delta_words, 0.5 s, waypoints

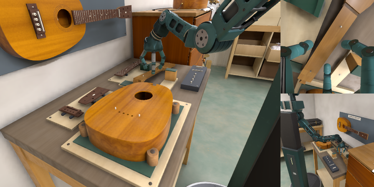R 60 296 781, 0 100 0, 85 0 -53, 70, tips 0 -43 153, 38 22 153, -38 22 152. Base. Camera 343, -1 50 87, 100 2 0

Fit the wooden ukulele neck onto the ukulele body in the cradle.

R right 9 up 8 away 5 tipnear 4 cw 2 tipleft 3 close 1t500500500i501500500m499500500 B500500500
